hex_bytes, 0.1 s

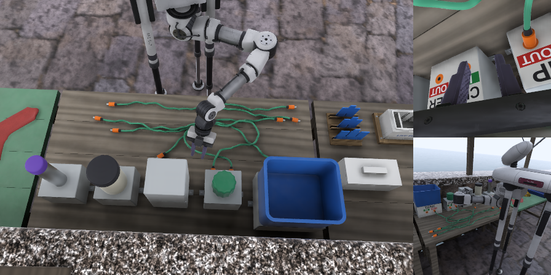R -17 1230 452, -15 86 -48, 95 -1 -32, 34. Base. Camera 2139, 1 92 40, 100 -2 0

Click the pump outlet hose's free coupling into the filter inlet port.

7F57248038587F98B6AFE800800800
